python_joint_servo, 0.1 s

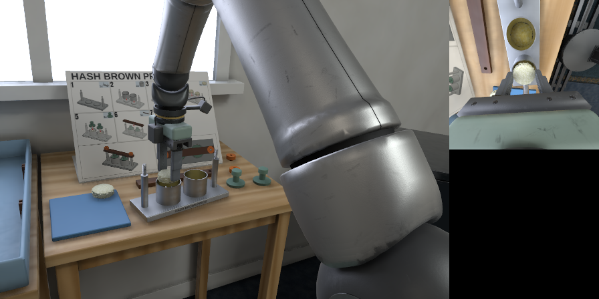R joints -8 39 -14 91 12 51 68, 607 -19 92, 0 0 -100, -98 -20 0, 47. Torso joints 473. Base. Camera -62 213 421, 82 -46 -36, -46 -88 8
arm.servo_j([-0.141, 0.688, -0.250, 1.593, 0.204, 0.886, 1.190])
arm.gripper.move(0.047)
torso.move(0.473)
base.move(0.000, 0.000, 0.000)

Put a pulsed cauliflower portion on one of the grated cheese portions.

arm.servo_j([-0.139, 0.701, -0.246, 1.600, 0.208, 0.864, 1.187])
arm.gripper.move(0.046)
